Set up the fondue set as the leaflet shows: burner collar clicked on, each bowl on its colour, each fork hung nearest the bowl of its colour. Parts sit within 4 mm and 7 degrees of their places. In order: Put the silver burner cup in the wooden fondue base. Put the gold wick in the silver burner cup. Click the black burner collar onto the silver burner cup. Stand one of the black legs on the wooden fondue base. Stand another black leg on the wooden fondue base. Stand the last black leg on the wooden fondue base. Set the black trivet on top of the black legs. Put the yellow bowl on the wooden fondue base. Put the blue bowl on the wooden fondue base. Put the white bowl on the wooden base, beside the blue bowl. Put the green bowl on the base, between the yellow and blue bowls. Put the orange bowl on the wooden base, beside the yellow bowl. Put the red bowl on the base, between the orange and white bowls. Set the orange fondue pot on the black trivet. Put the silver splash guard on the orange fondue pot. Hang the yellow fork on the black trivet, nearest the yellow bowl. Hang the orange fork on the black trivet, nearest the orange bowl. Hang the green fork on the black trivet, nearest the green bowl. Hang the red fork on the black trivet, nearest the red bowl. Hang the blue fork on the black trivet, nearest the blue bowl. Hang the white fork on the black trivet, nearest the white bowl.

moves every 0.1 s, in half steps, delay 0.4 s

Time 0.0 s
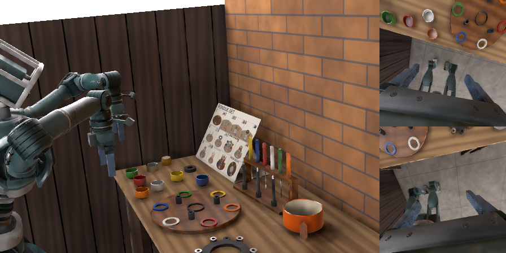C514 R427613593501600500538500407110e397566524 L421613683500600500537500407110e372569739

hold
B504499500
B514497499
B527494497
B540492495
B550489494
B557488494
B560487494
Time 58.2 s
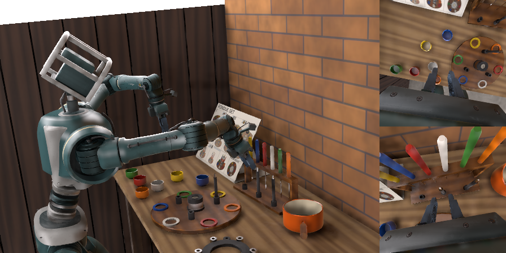C514 R548654682544587522545500411028e494595602 L461624726514599505534500406026e394580773

L443500558496500511500
L460500542500500508500
L480500521
hold
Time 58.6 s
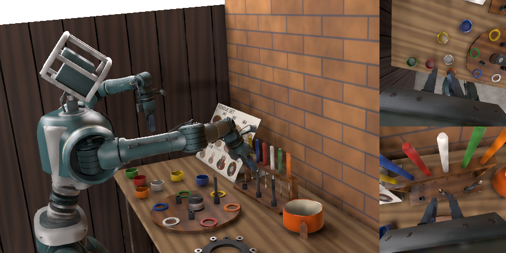C514 R549655682545587522545500411028e494596602 L445625742504600501534500406026e376589776

hold
hold
R505508505500498500500
R512516510
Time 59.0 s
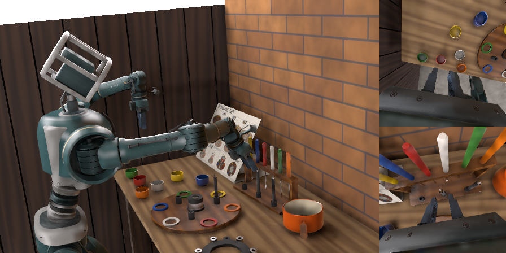C514 R549655682545587522545500411028e494596602 L437624749500600500534500406026e371591776

R517528513
R520534514
R519536512
R518532508 L500502500498500500500
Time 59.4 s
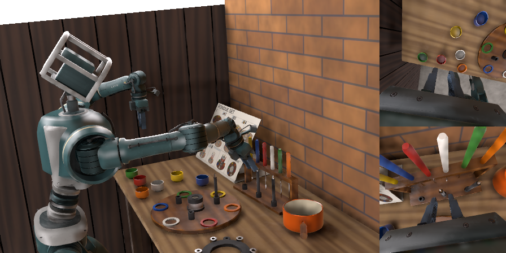C514 R550656682545587523545500411028e494597603 L438624749500600501534501406026e371591776

R512522506
R505510503500500500472
R502504502
hold
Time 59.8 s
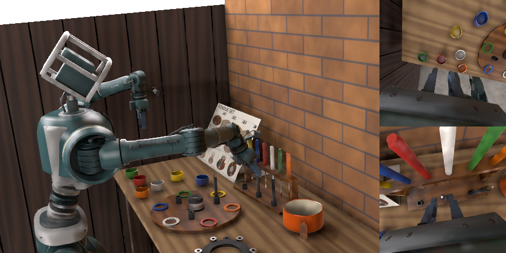C514 R554663685544587523545500411028e493602609 L438625749500600500534500406026e371591777

R500502500
hold
hold
hold
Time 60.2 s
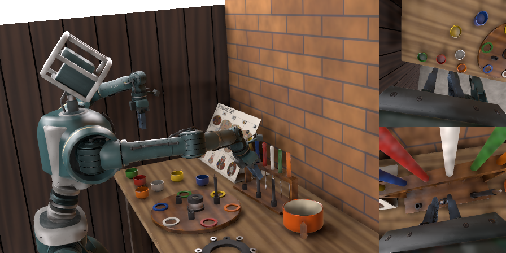C514 R555666685544587523545500411013e493604610 L438625749500600500534500406026e371591777

hold
R500482500
R500462500
R494438499
R479430499
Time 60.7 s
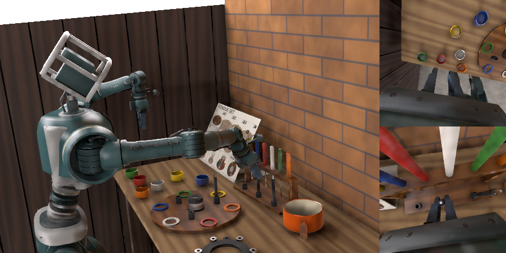C514 R555666685545587523545500411011e493603610 L438625749500600500534500406026e371591776

R452444496500502500500e502450471
R425468496500504500500
R405486495500504500500
R394492493500504502500
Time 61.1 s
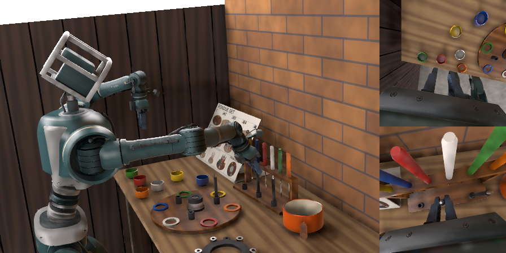C514 R554657685544587523545500411011e493597607 L438625749500600500534500406026e371591776

R392496494500506502500
R390496494500506500500
R390496494498504500500
R390496494498504502500
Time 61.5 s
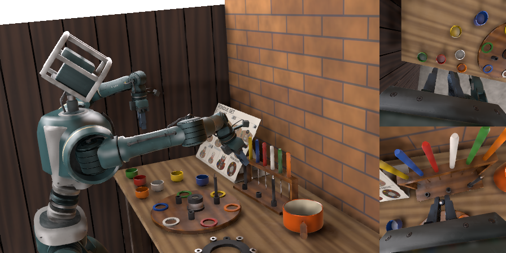C514 R537650685545586522543500410011e493589600 L438625749500600500534500406026e371591776

R390496496500506502500
R390496496500506500500
R388494494500504500500
R392496496500504500500
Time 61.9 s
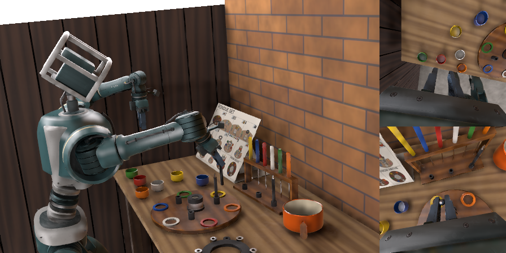C514 R513649683546587520540500408011e493584599 L438625749500600500534500406026e371591776

R409506496500504500500
R430516497500504502500
R461524499
R485526499
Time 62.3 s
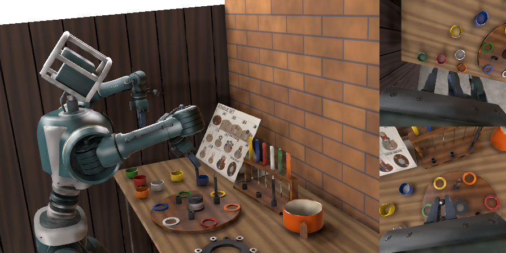C514 R490648682547586519537500407011e491581606 L438625749500600500534500406026e371591777

R498518500
R500508500e497496505
Re497492503
hold
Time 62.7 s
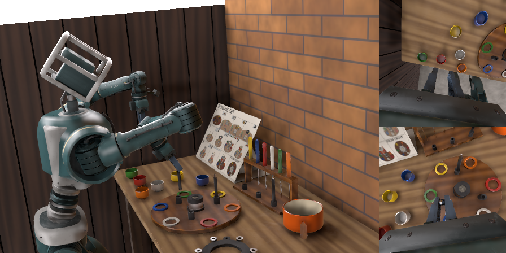C514 R477651681546587518535501406011e490583611 L438625749500600500534500406026e371591777

hold
hold
hold
R494508501
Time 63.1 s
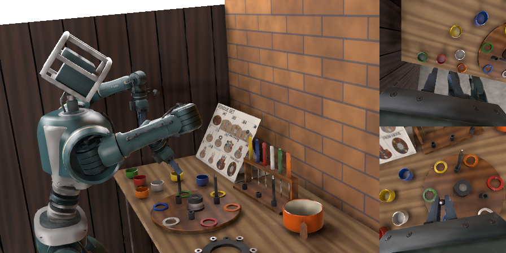C514 R477653681546587518535501406011e490582612 L438625749500600500534500406026e371591776

R488516503
R488522503
R492526502
R496532501
R500534500
R500528500
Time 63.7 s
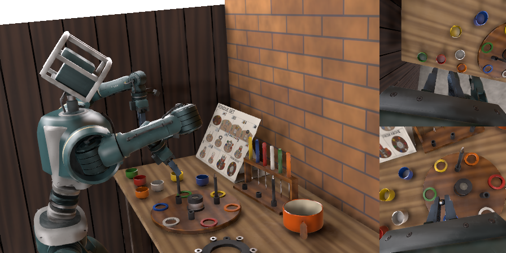C514 R476655682546587518535501406011e490584614 L438625749500600500534500406026e371591777

R500520500500500500515
R500512500
hold
hold
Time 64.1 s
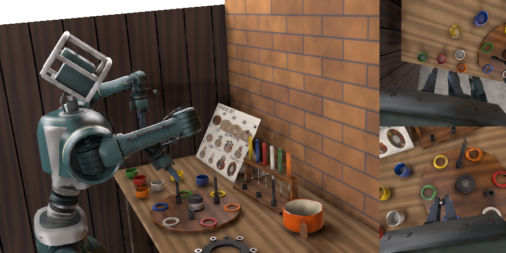C514 R475662682546587518535501406011e490588615 L438625749500600500534500406026e371591777

hold
hold
R500480500
R502460500500500500503
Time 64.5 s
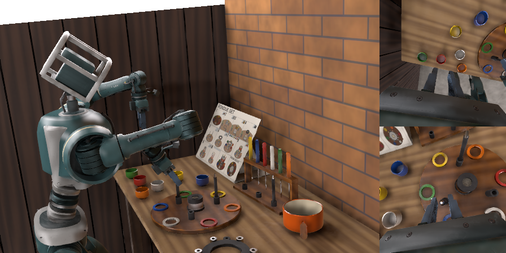C514 R475665682546587518535500406026e490589616 L438625749500600500534500406026e371591777

R511444502
R524438505
R553454509
R582476510500502500500
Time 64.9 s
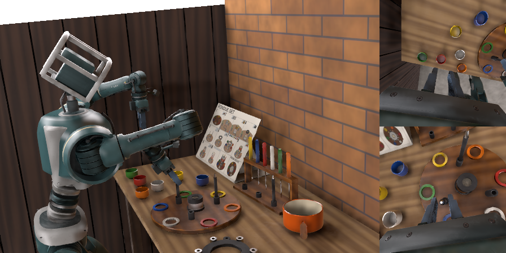C514 R475662682546587518535501406026e490587615 L438625749500600500534500406026e371591777

R599492513
R606498515500502500500
R607498513500502500500
R607498509500502500500
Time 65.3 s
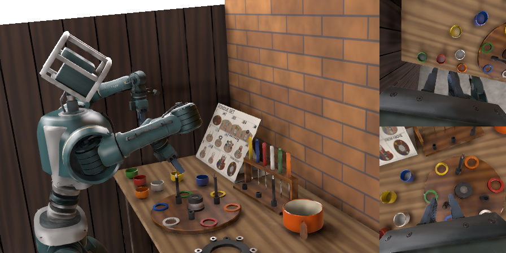C514 R486651683547587517534501406029e491582609 L438625749500600500534500406026e371591776

R606500499500502498500
R602500487500502498500
R596498470
R592498455502504500500
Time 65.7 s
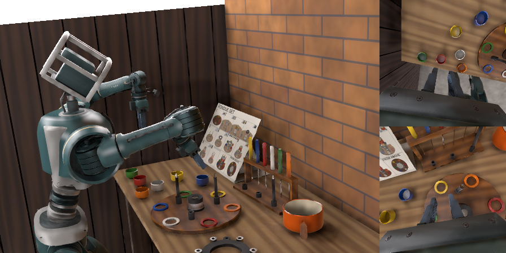C514 R509650686546587517533501406029e492585605 L438625749500600500534500406026e371591776

R590498443 L500498500
R588498437
R588498435500502500500
R586500436
